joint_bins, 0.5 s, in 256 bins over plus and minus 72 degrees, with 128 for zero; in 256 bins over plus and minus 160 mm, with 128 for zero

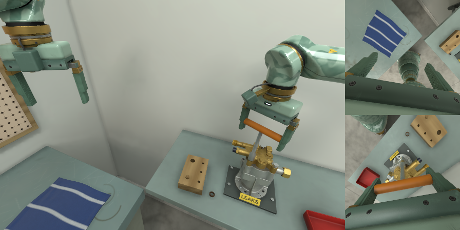R joints 124 53 -110 100 -108 109 -110, 476 -295 1118, 0 0 -100, 87 49 0, 104. L joints 133 33 -110 77 162 -122 83, 516 221 1239, 0 0 -100, 0 -100 0, 110. Torso joints 353. Base. Camera 150 -10 1411, 84 -9 -54, -11 -99 0

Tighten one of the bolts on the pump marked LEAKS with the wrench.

121 129 138 128 121 135 230 216 128 128 128 128 128 128 128 255 128 128 128 128
